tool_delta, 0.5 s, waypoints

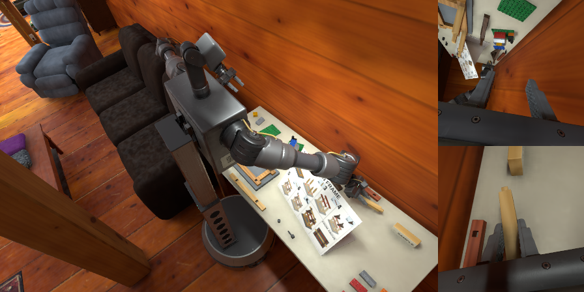R 493 1279 574, 53 72 -45, -66 2 -75, 21. L -71 1026 1264, 64 57 -52, 67 -7 74, 49. Base. Camera 2105, -15 77 62, 98 19 0

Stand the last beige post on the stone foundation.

R554530370502424515479 L500499499501501501500
